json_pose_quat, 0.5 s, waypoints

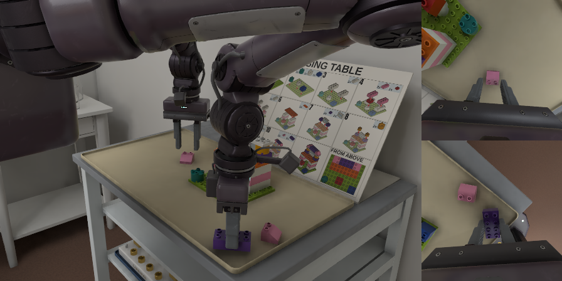R 338 -198 34, 0 0 -100, -73 -68 0, 31. L 505 153 54, 0 0 -100, -62 79 0, 37. Base. Camera -60 -610 422, 60 72 -35, 77 -64 0
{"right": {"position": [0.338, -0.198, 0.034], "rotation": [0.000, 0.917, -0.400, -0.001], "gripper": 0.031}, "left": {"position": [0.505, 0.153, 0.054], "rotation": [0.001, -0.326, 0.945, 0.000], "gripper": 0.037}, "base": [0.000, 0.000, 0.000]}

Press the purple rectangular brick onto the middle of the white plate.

{"right": {"position": [0.456, -0.098, 0.130], "rotation": [0.001, 0.804, -0.594, 0.001], "gripper": 0.000}, "left": {"position": [0.504, 0.154, 0.053], "rotation": [0.001, -0.326, 0.945, -0.001]}}
